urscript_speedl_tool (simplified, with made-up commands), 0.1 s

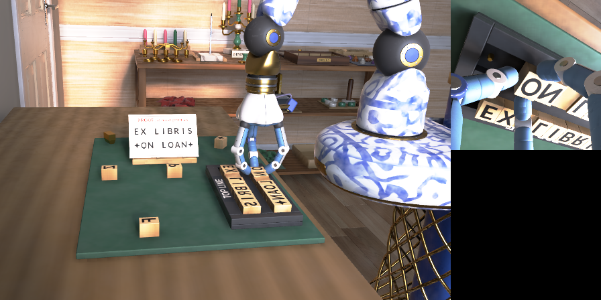R 77 331 899, 1 100 -6, 20 -6 -98, 25, tips 0 -17 144, 21 8 145, -21 8 145. Base. Camera 377, 1 32 95, 100 -5 0

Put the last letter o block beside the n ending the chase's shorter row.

speedl(in_tool([0.000, 0.000, 0.000, 0.00, 0.00, 0.00]), a=5)
rq_move(238)
set_thumb([0.000, 0.000, 0.000])
set_index([0.000, 0.000, 0.000])
set_middle([0.001, -0.010, -0.001])
set_base([0.000, 0.000, 0.00])
